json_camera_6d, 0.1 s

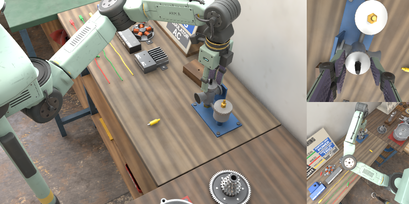R 171 -61 999, 2 64 77, -70 56 -45, 41. Base. Camera 1710, -2 -64 -77
{"arm": {"position": [0.171, -0.061, 0.999], "rotation": [0.716, 0.530, -0.455, -0.698, 0.557, -0.449], "gripper": 0.041}, "base": [0.000, 0.000, 0.000]}

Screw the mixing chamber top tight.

{"arm": {"position": [0.172, -0.059, 0.997], "rotation": [0.309, 0.725, -0.615, -0.951, 0.251, -0.183], "gripper": 0.032}, "base": [0.000, 0.000, 0.000]}
